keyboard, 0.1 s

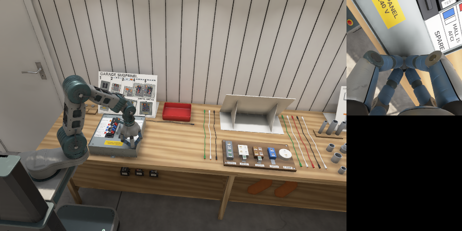R -228 1041 969, 0 100 0, 97 0 22, 13, tips 0 -16 157, 16 0 157, 0 16 157, -16 0 157. Base. Camera 1939, 1 65 76, 100 -1 0

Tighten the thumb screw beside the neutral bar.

> q12
